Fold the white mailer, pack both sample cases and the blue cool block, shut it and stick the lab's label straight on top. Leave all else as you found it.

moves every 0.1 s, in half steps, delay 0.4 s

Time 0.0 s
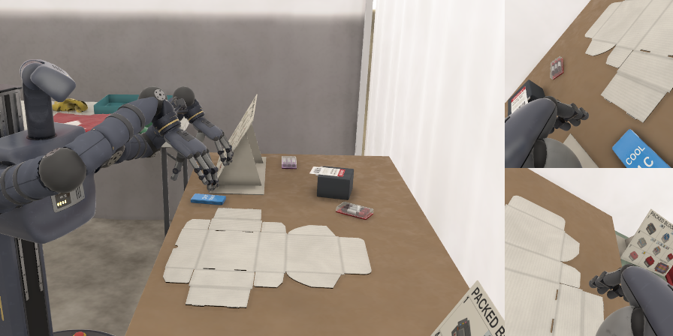C519 R462627594500600500590500457096t515488623i521606624m504606625r487607622l472604602e398602539 L466650703500600500410500543096t515512623i521394624m504394625r487393622l472396602e405655759

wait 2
R498504504504500502500
R496508508510502503500
R494514512517502503500e496506491
R488518518524504505500e492506486
R485522523530506508500e493510483
R479526530537508510500e493514480
R476526535543512516500e491516477
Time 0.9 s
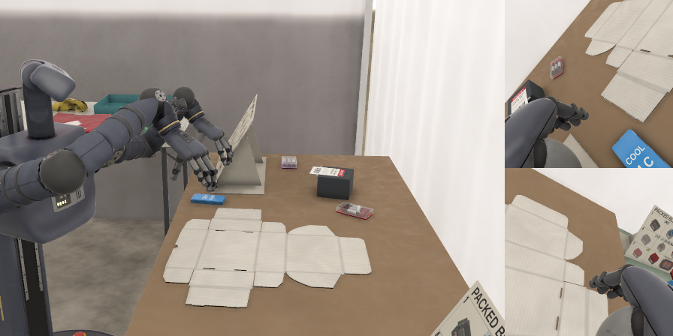C519 R462629595499600504590503456096t515488623i521606624m504606625r487607622l472604602e399603538 L466650703500600500410500543096t515512623i521394624m504394625r487393622l472396602e405655759

R471524538548516519500e490520475
R466520545555518522500e489524474
R461512548561522527500e483524470
R456502549565526535500e478522466
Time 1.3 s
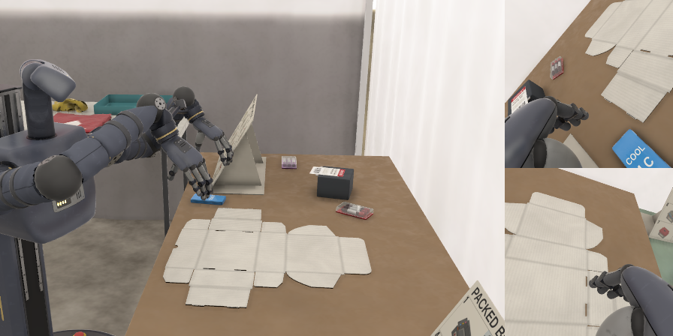C519 R458634602493596528587520454096t515488623i521606624m504606625r487607622l472604602e397605535 L466650703500600500410500543096t515512623i521394624m504394625r487393622l472396602e405655759

R455488550569532541500e478524466
R456472549573534546500e474524464
R460454544576538551500e473526465
R468436535579540559500e471526467
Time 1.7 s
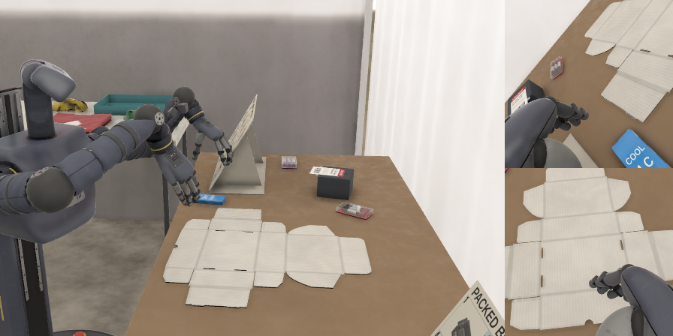C519 R450636613484574566573553457096t515488623i521606624m504606625r487607622l472604602e394610529 L466650703500600500410500543096t515512623i521394624m504394625r487393622l472396602e405655759

R479416525583542564500e469522468
R493400510587542566500e464516467
R509388491588544567500e462514468
R525384470587544570500e462512471
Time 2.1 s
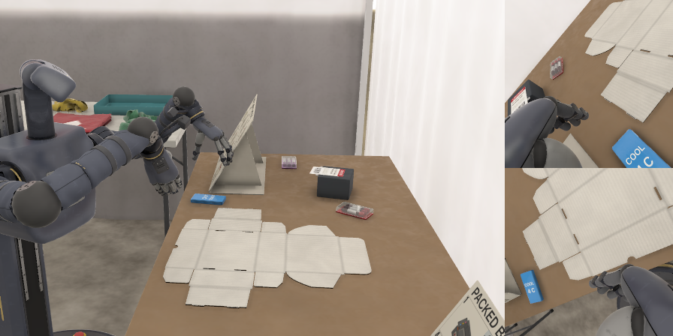C519 R441628624489523597538591482096t515488623i521606624m504606625r487607622l472604602e389615522 L466650703500600500410500543096t515512623i521394624m504394625r487393622l472396602e405655759

R537386449587542570500e461506474
R545398428587542570500e460506475
R549414411587542570500e460510475
R551434397587540570500e459506478
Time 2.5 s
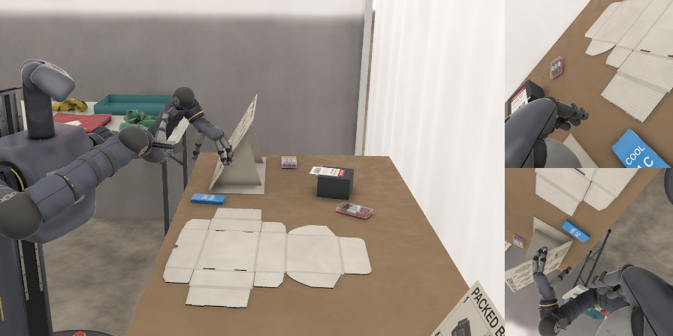C519 R442604625525465590493592538096t515488623i521606624m504606625r487607622l472604602e382618515 L466650703500600500410500543096t515512623i521394624m504394625r487393622l472396602e405655759

R550456385586540571500
R547482377584540572500
R537506377585538570500
R530530380582538566500
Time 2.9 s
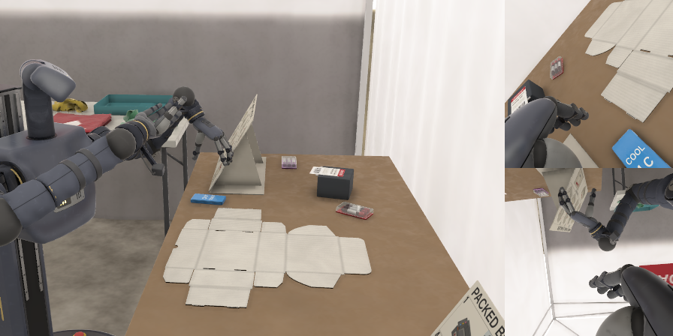C519 R454583608572447544476540588096t515488623i521606624m504606625r487607622l472604602e373619510 L466650703500600500410500543096t515512623i521394624m504394625r487393622l472396602e405655759

R517550387578538567500e459502485
R503564394574536565500e456496487
R487574406572538562500e459500488
R475582417568538560500
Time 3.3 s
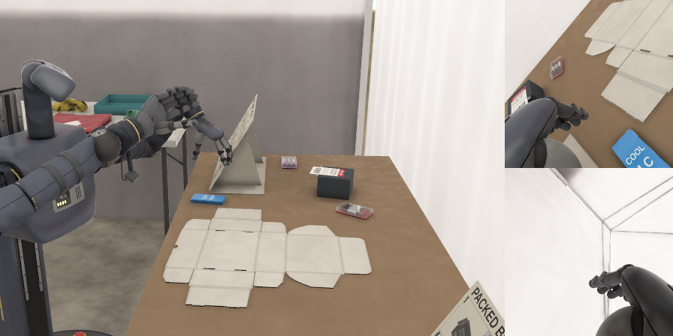C519 R463581583597476500495480598096t515488623i521606624m504606625r487607622l472604602e365620505 L465650703500600500410500543096t515512623i521394624m504394625r487393622l472396602e405655759

R464586430561536557500
R455586441554536555500
R447580454549534551500
R442574463544532547500
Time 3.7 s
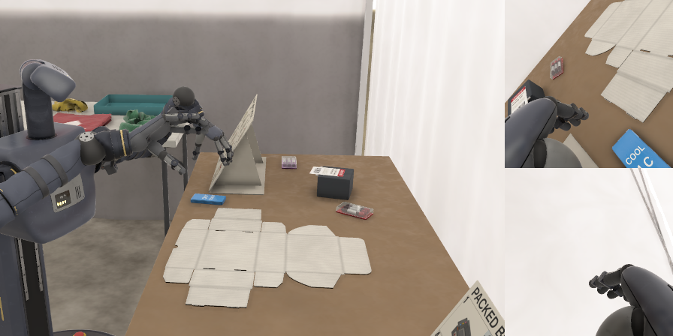C519 R464599558589538474545438564096t515488623i521606624m504606625r487607622l472604602e356621502 L466650703500600500410500543096t515512623i521394624m504394625r487393622l472396602e405655759

R439568470537532545500
R440560479532528541500
R444550484526524536500
R447542489522522531500
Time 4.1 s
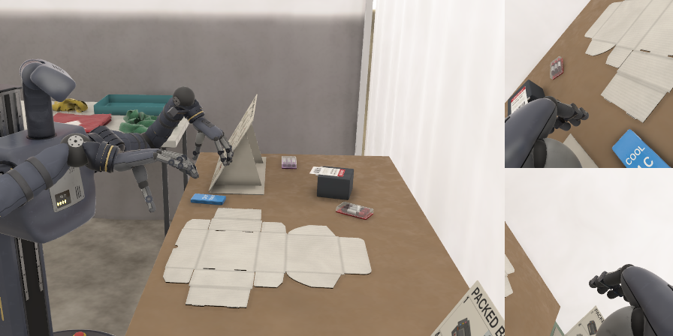C519 R453618546559578479580445523096t515488623i521606624m504606625r487607622l472604602e348622500 L466650703500600500410500543096t515512623i521394624m504394625r487393622l472396602e405655759

R453534492517520527500
R459528495514516522500
R469520495510510517500
R478514496507506513500
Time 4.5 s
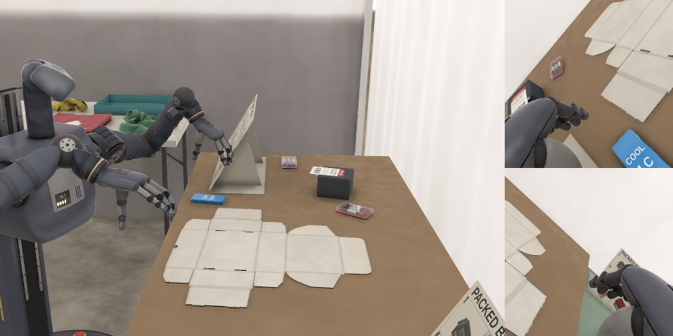C519 R439631542531594489595468495096t515488623i521606624m504606625r487607622l472604602e343622500 L466650703500600500410500543096t515512623i521394624m504394625r487393622l472396602e405655759

R487508499505504506500
hold
R500500500
hold
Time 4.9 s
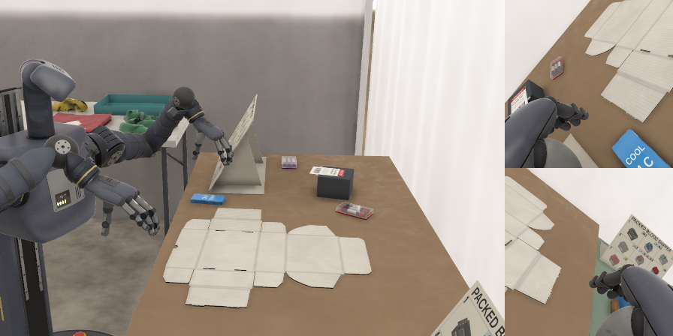C519 R431637541516599496597484483096t515488623i521606624m504606625r487607622l472604602e340623499 L466650703500600500410500543096t515512623i521394624m504394625r487393622l472396602e405655759

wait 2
R500494500 L500494500
R500484500e503486500 L500484500e502484499
R500472500e503470500 L500472500e500472500
R500462500e503460500 L500460500e498460501
R498454501e503456500 L498452501e503454500
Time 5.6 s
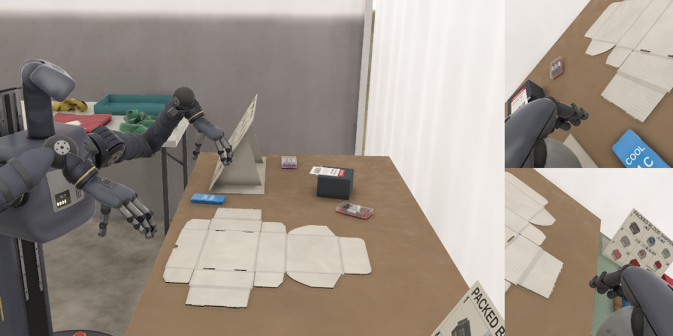C519 R429638541514599498597486481096t515488623i521606624m504606625r487607622l472604602e339623499 L466650703500600500410500543096t515512623i521394624m504394625r487393622l472396602e405655759

R500446500e504452502 L500448500e506452501
R500452500e504456502 L500454500e504456499
R500458500e503460500 L500458500e502458499
R500460500e500458500 L500458500e500458500
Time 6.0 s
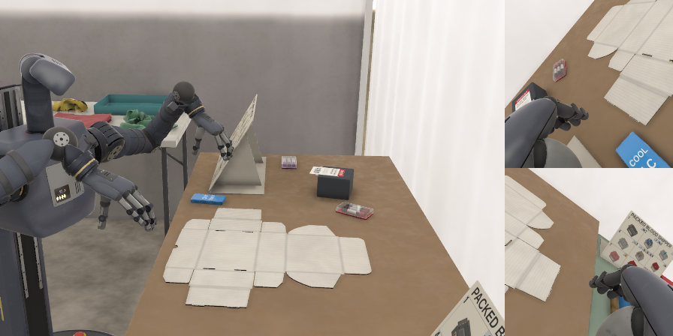C519 R429632541514599497597486481096t515488623i521606624m504606625r487607622l472604602e340618499 L466645703500600500410500543096t515512623i521394624m504394625r487393622l472396602e406649759

R499462498e500458500 L500460500e500460500
R499460498e500458500 L500460500e500460500
R500458500e503458500 L500458500e500458500
R500456500e503456500 L500456500e500456500
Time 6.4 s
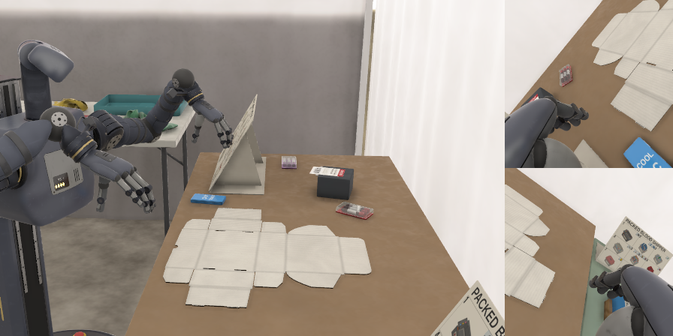C519 R430622541514599498597486481096t515488623i521606624m504606625r487607622l472604602e340608499 L466634703500600500410500543096t515512623i521394624m504394625r487393622l472396602e406640759

R500456500e500456500 L500456500e500456500
R500458500e500456500 L500458500e498458501
R498456501e503456500 L499458498e500458500
R500456500e503456500 L499456498e500456500
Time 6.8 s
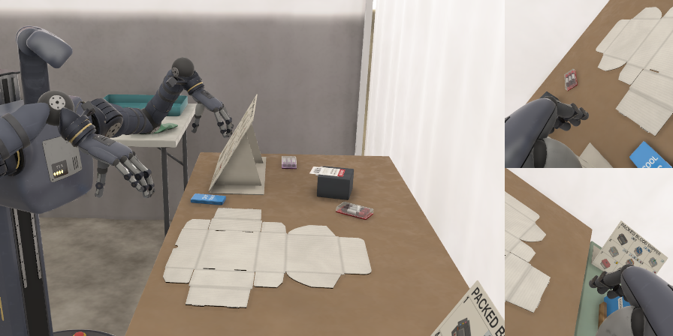C519 R429613541514599498597486481096t515488623i521606624m504606625r487607622l472604602e340599499 L466625703500600500410500543096t515512623i521394624m504394625r487393622l472396602e406631759

R500456500e500454500 L500454500e500454500
R500456500e500454500 L500454500e500454500
R498456501e500454500 L500456500e498456501
R500462500e500458500 L500464500e496460501
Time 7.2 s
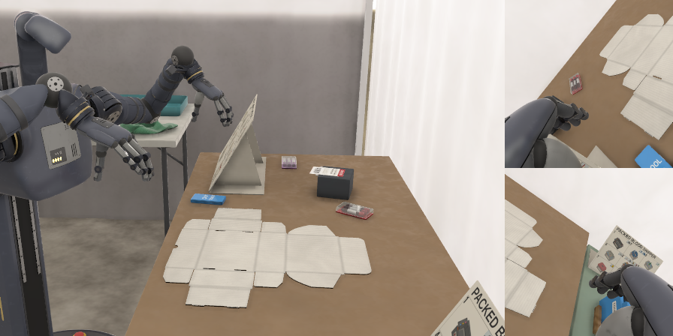C519 R429604541514599498597486481096t515488623i521606624m504606625r487607622l472604602e340590499 L465616703500600500410500543096t515512623i521394624m504394625r487393622l472396602e406622759

R499472498e497464500 L500474500e493470500
R500486500e497478500 L500484500e496482501
R500496500
hold
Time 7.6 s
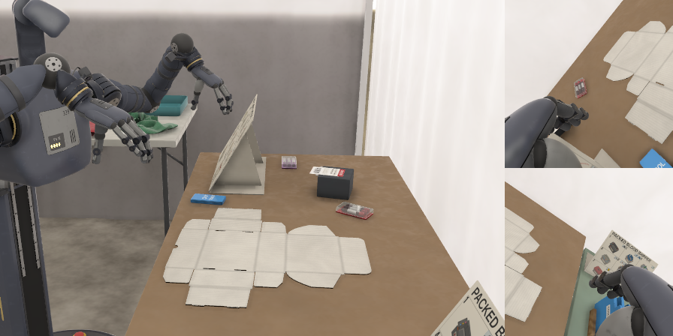C519 R429594541514599498597486481096t515488623i521606624m504606625r487607622l472604602e340580499 L466606703500600500410500543096t515512623i521394624m504394625r487393622l472396602e406612759

hold
hold
hold
B502500504
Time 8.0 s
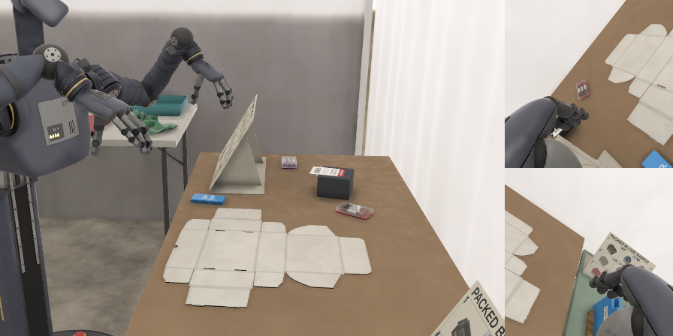C519 R429591541514599498597486481096t515488623i521606624m504606625r487607622l472604602e339575499 L465603703500600500410500543096t515512623i521394624m504394625r487393622l472396602e405607759

B510500518
L501500502 B520501536
R508502501 B526501549
R511504502500500503500 L508504501 B527501549
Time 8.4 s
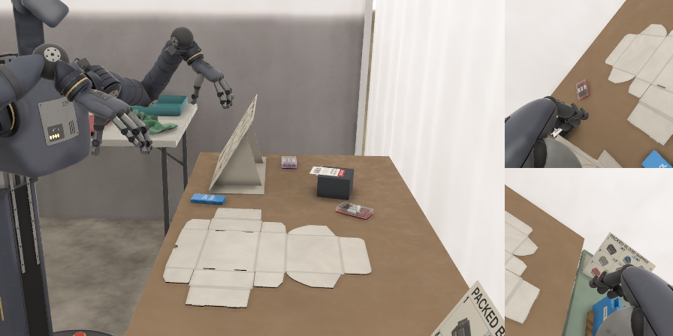C519 R429590541514599498597486481096t515488623i521606624m504606625r487607622l472604602e339575499 L466603703500600500410500543096t515512623i521394624m504394625r487393622l472396602e405607759

R504500502 L501502502 B521501538
B511500521
R489494498
L490494497
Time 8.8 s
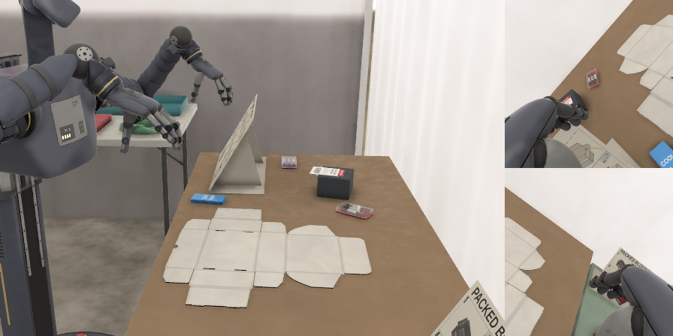C519 R448590547514599499599486492096t515488623i521606624m504606625r487607622l472604602e359575497 L466603713500600500406500533096t515512623i521394624m504394625r487393622l472396602e401608761

L498498497
R503502500
L506502501
hold
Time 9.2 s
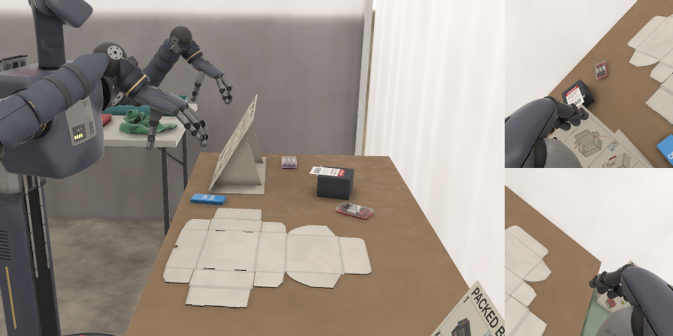C519 R456590552514599500599486497096t515488623i521606624m504606625r487607622l472604602e375575496 L465603718500600500404500528096t515512623i521394624m504394625r487393622l472396602e397608763

hold
hold
hold
hold
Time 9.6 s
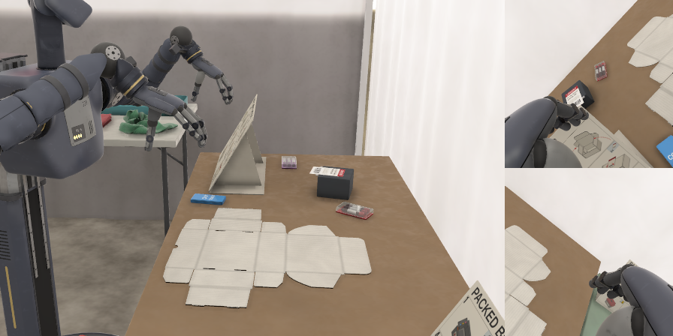C519 R456590551514599500599486497096t515488623i521606624m504606625r487607622l472604602e374575496 L466603717500600500404500528096t515512623i521394624m504394625r487393622l472396602e397608763

hold
Le511512495
Le520522490
Le526526489
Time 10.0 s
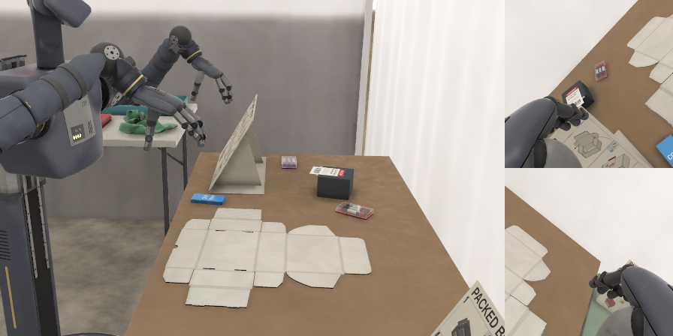C519 R456590551514599500599486497096t515488623i521606624m504606625r487607622l472604602e374575496 L465603717500600500404500528096t515512623i521394624m504394625r487393622l472396602e397607763

Le526524489
Le525522487
Le525522487
Le524524485
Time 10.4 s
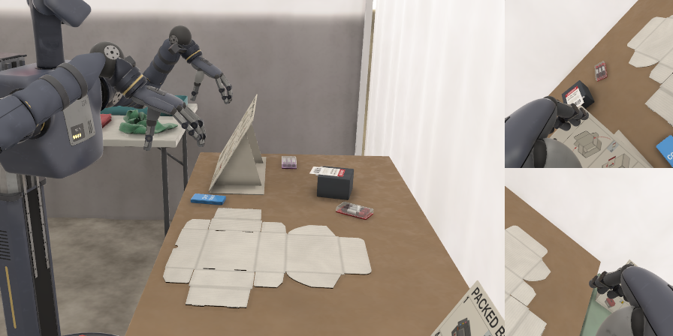C519 R456590551514599500599486497096t515488623i521606624m504606625r487607622l472604602e374575496 L465602717500600500404500528096t515512623i521394624m504394625r487393622l472396602e399610762

Le529524482
R503506500 L504504495e529522482
R513532501497500502500 L521522478e517516490
R527560503493500507500 L540538459500500497500
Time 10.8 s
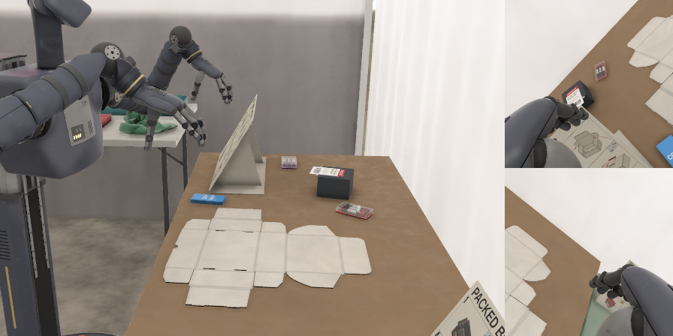C519 R456590551514599500599486497096t515488623i521606624m504606625r487607622l472604602e374575496 L465603717500600500404500528096t515512623i521394624m504394625r487393622l472396602e405615759

R538586505490498510500 L560556440499498496500
R545604504488498511500 L568572427498498494500
R548614505488498511500 L556586420497498492500
R548616505488500511500e552532517 L536596417497496492500
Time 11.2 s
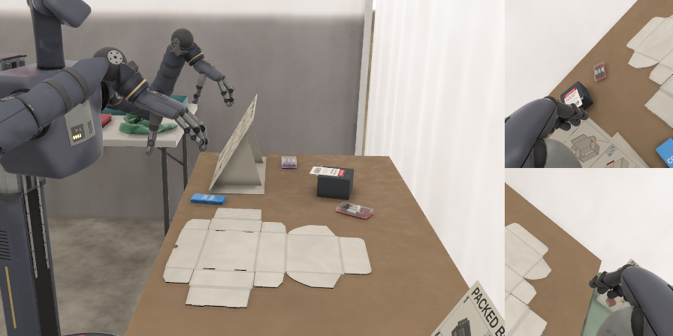C519 R457593551513599499599487497096t515488623i521606624m504606625r487607622l472604602e375576496 L467604716500600500404500528096t515512623i521394624m504394625r487393622l472396602e410619756

R546614506488500511500e554530520 L524600416496496491500
R549614507488498511500e558534525 L518602418496498491500e502508499
R549614507487498512500e558540530 L518604418496498491500e520540473
R548616505487498512500e557542535 L519604417497496492500e527576451
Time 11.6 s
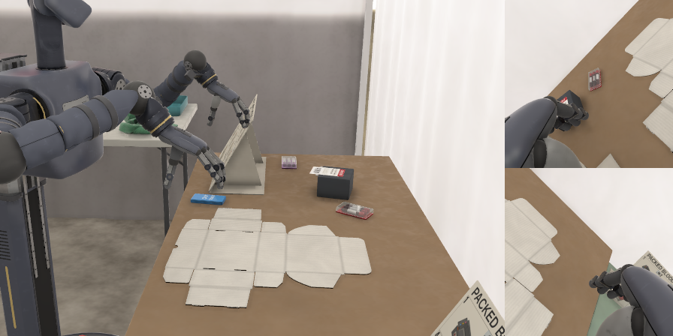C519 R466614552505599491600495499096t515488623i521606624m504606625r487607622l472604602e384582498 L480619701503600500404503527096t515512623i521394624m504394625r487393622l472396602e410618757

R548616505488498511500e557544538 L518604416497496492500e522590438
R548612505488498511500e556544544 L510602419497498490500e503592432
R543608506488500511500e553544546 L482602427499498491500e475586441
R539600506489500508500e545542546 L457600440498498494500
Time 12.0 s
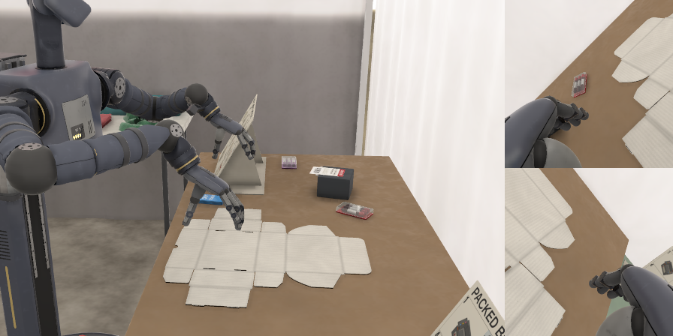C519 R477641553495598480600505500096t515488623i521606624m504606625r487607622l472604602e396589504 L485644682509600498404510525096t515512623i521394624m504394625r487393622l472396602e413621754

R529582506492500506500e532536538 L454584457496498495500
R518564504495500504500e520530528 L467566472
R508546504e510522517 L487548485
R501534504 L500536493
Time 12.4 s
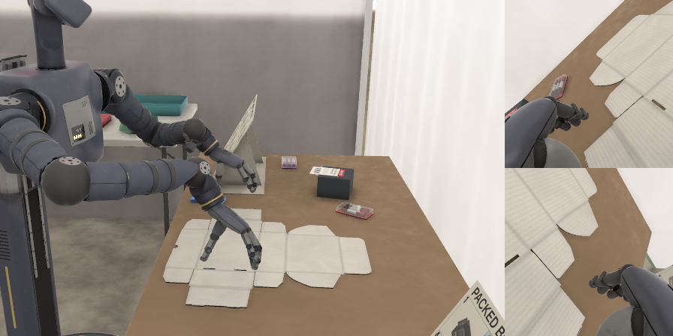C519 R487665554486595472599514500096t515488623i521606624m504606625r487607622l472604602e408599513 L485665666515599497404515523096t515512623i521394624m504394625r487393622l472396602e414640741

R498522504 L504526495
R497514502 L500518497
R496512501 L502510499
Ri502500500
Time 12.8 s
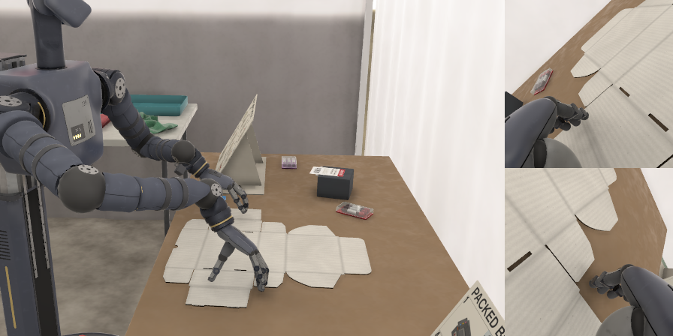C519 R490677555484594469599517500096t515488623i521606624m504606625r487607622l472604602e414606520 L479677660517599496404517522096t515512623i521394624m504394625r487393622l472396602e406647736

hold
R499510498i503499500 Lt502499500
R497510500 L502508499
R490506507i504499501 L507504493
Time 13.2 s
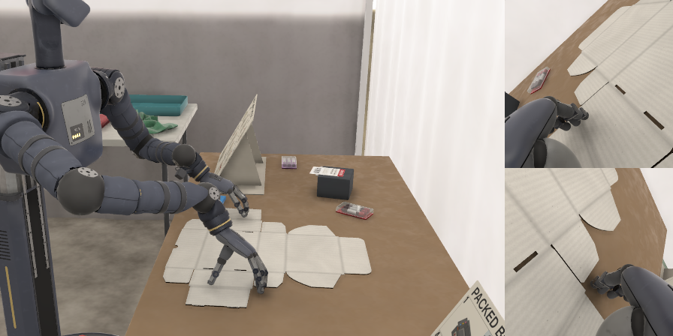C519 R489680556486594469599515500096t515488623i519606624m504606625r487607622l472604602e413607520 L480680659516599496404517522096t514513623i521394624m504394625r487393622l472396602e405648735

R483502507 L515502479500502497500t503498501
R477502485501504504500i505497502 L518500460500506497500
R472502454501510504500i504495502 L517500446499508498500t504495502
R470502435500512503500 L516500437499510498500
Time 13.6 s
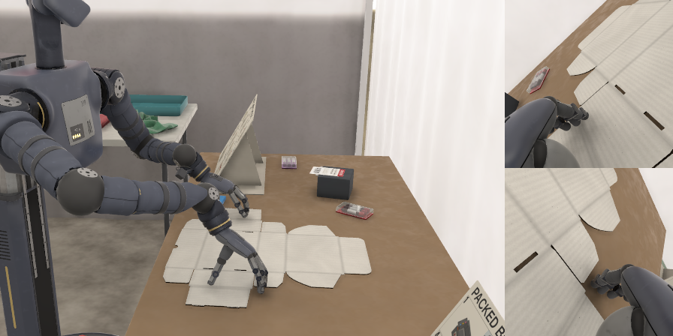C519 R489680556486594469599514500096t515488623i519607623m504606625r487607622l472604602e413607520 L480680659516599496404516522096t513514622i521394624m504394625r487393622l472396602e406649735

R468504432500514503500i499495502e467488467 L515500435499512498500t504495502
R469504433501514504500 L517502434499512498500t504495502
R469504433499514506500 L518502436499512498500t504495502
R469506433498514504500i498497501 L517500434499512498500
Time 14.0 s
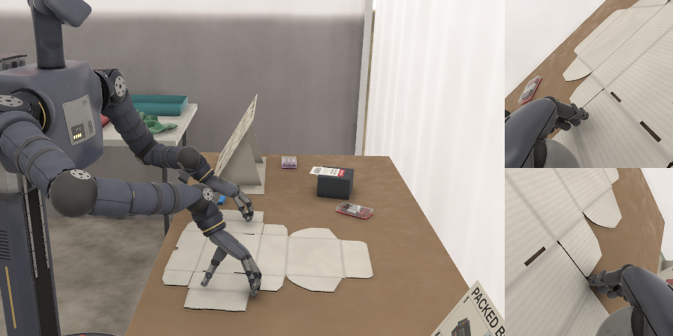C519 R485679551484594470599515496096t515488623i524607624m504606625r487607622l472604602e410607517 L484680651516599495405516526096t514514622i521394624m504394625r487393622l472396602e410652729

R470506438500514503500i498497501 L516500437499512498500t505495502
R475506449500512503500i498497501 L511502447499510498500
R482498461500508503500i498497501 L509496464499506498500
R493470470 L502468489
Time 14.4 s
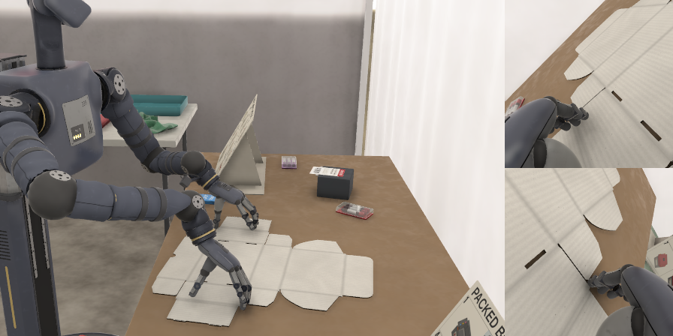C519 R480679540482594471598515488096t515488623i524606624m504606625r487607622l472604602e402605510 L486680639516599494408517534096t514513623i521394624m504394625r487393622l472396602e417655718

R504446478 L496446508
R505456489i500501500e498476494 L494458512t498502499
Ri500503499e500484497 L496486505500500500500t497503499
L501500502
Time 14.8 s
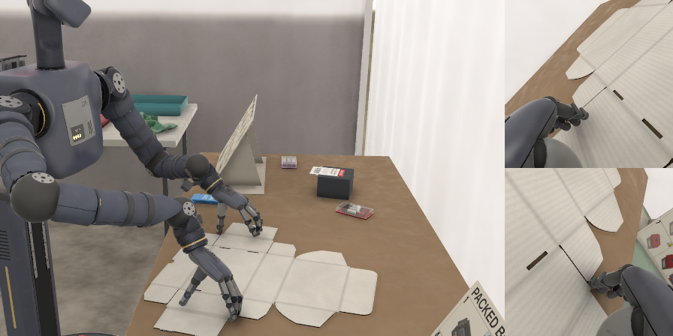C519 R474679529479594472597516480096t515488623i521604625m504606625r487607622l472604602e396605506 L489679628515599493411517541096t517510624i521394624m504394625r487393622l472396602e422657710

hold
hold
hold
Lm500502500
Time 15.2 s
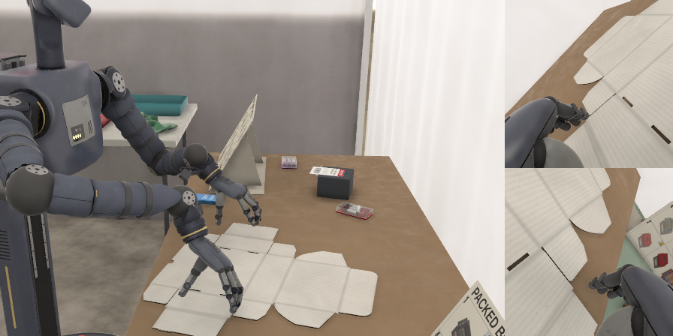C519 R475672526479594472597516480096t515488623i521603625m504606625r487607622l472604602e395600504 L488672629516598492411518541096t517510624i521394624m504394625r487393622l472396602e424656711

Li498500500m500519499r500511501l500502501
Li496500500m500544485r500542494l502524507
Li495500500m502555462r502564467l506554496
Lm502542456r503551448l507561468
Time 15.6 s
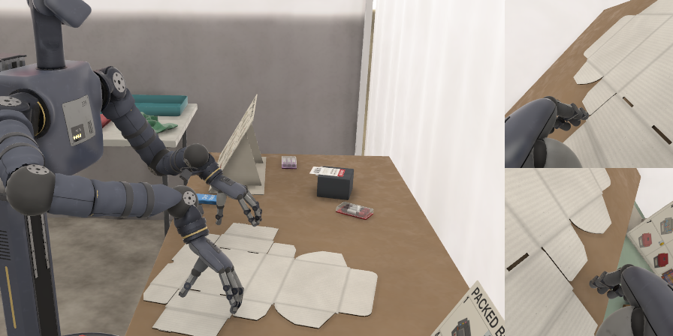C519 R475672526478594472597516480096t515488623i521606624m504606625r487607622l472604602e395600504 L488672629516598493411517541096t516512623i521394624m504394625r487393622l472396602e424655711

Li498500500m502518469r502524456l504538454
Ll502512463
Lm500501494l500500483
Li499501500m500500495r500499495l501500494
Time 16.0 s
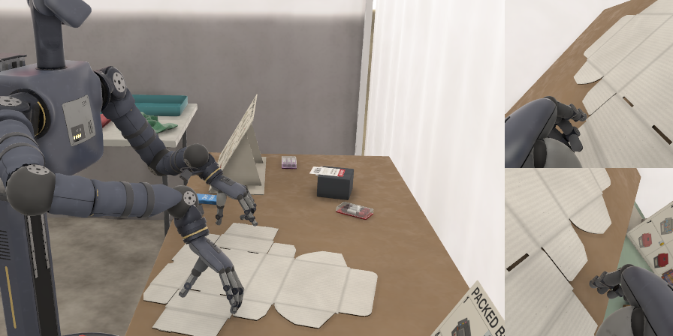C519 R475672526478594472597516480096t515488623i521606624m504606625r487607622l472604602e395600504 L488673629516598493411517541076t516512623i517395624m505447600r488450603l476437606e424655711

R507500510503490500500 L490500493t499492501i499509501
R518500524507476500500 L473500480500498500500t500489501i500511501e495508486
R529500541513460501500 L458502469500496500500t499487501i500515496e488514477
R539502554517448500500 L453502465499494498500t500490497i500514490e481518470
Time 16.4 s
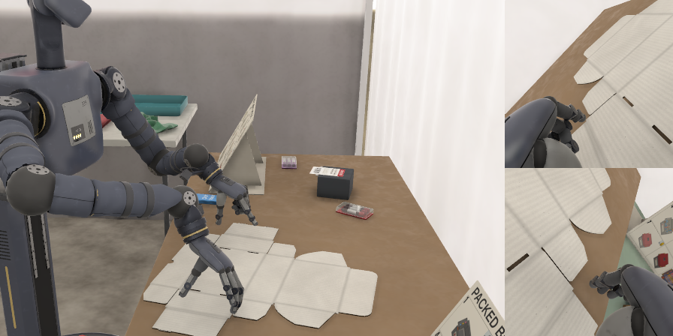C519 R475672526478594472597516480096t515488623i521606624m504606625r487607622l472604602e395600504 L488673629516598493410517541071t516512623i516395624m506457577r490461570l478462561e424655711

R543502560519440499500 L445504461499494498500t500489491i501514483e476522463
R543502560519438496500 L436504455500494497500t501487483i501508488e473524455
R543502560519438496500 L432504450500492497500t501490485i501503492
R543504560519438499500 L432504450499492498500t500496492i500501498
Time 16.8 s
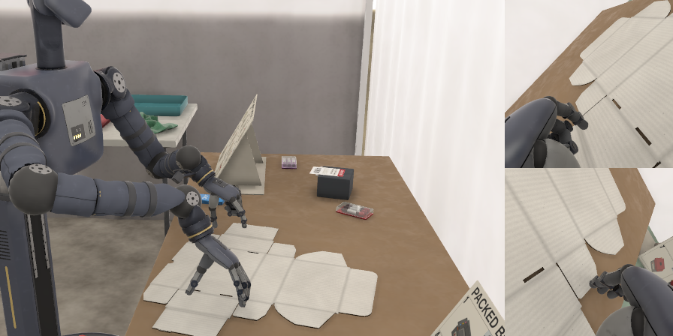C519 R479672531482595474598518497096t515488623i521606624m504606625r487607622l472604602e396600505 L483673625516598493410517540054t515501624i515408624m506456574r490460566l479461559e423657708

R546504561519438499500 L432504450500492500500t499499500i500502499
R546504561519438499500 L433504452500494500500t500495500i501507499m500500498r500500498l500499498
R545504559519438499500 L440508457499494498500t500497499i500502500m500500499r500500499l500499500
R545504559519436499500 L454510467t501500498i500498500m500500501r500500501l500500501
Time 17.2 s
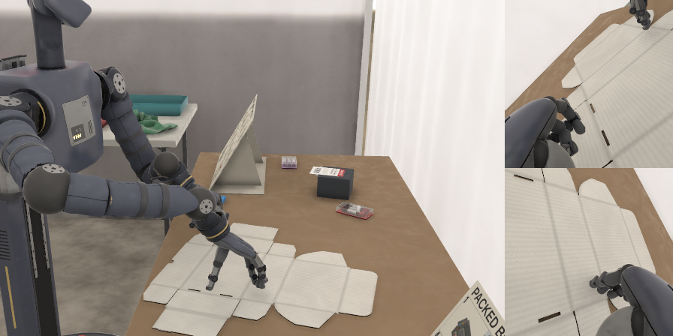C519 R489673546495598483587513547096t515488623i521606624m504606625r487607622l472604602e401601508 L469674615518598493408519534031t516485608i516422608m506456574r490460566l479461559e417662699

R538508549515448497500 L465512476500496500500t500502499m500500501r500500501
R525516534510466497500 L474512481e489502485
R512524516506482498500 L483514487
R504530505 L493516493
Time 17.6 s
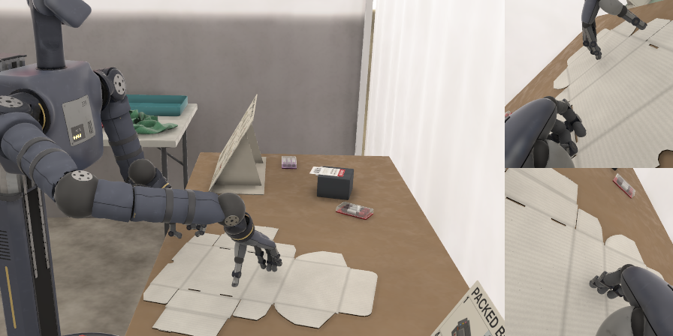C519 R499674559499600496557504582096t515488623i521606624m504606625r487607622l472604602e412608519 L456675605520598494407521530025t516481608i516426607m506456573r490460565l479461558e409666689

R502532499 L497518500500500500500
R500532497 L501514502
R500528500 L501512502
R499528498 L500510500
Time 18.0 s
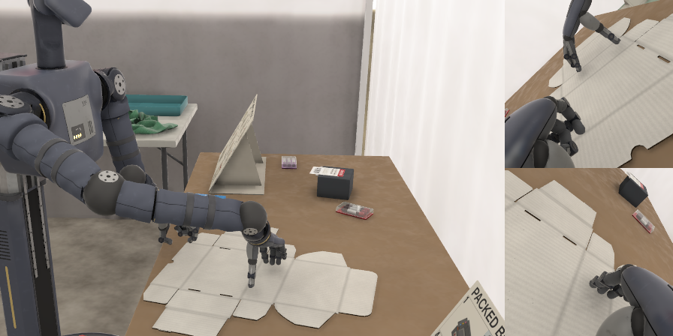C519 R504678566501600503537497593096t515488623i521606624m504606625r487607622l472604602e421613533 L451678601520598494406521528029t516483607i516423607m506456574r490460566l479461560e406667685

R498530497 L502510499
Rt500503501
Rm499502501
Rt500504501
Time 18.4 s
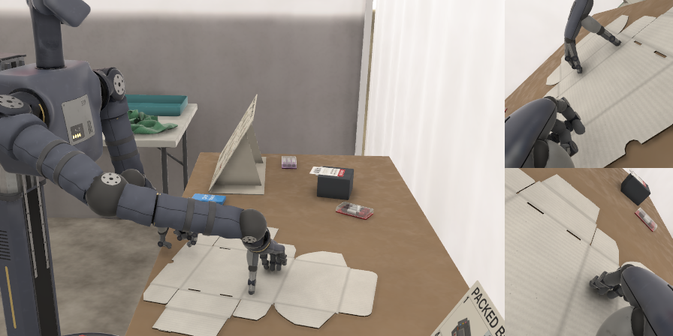C519 R504681566502600503537496593096t515486622i521606624m504605625r487607622l472604602e422615536 L451680601520598494406521528029t516483607i516423607m506456574r490460566l479461560e405667686

Rt500505502m499503501
hold
Rt500506502m498503501
L508502497
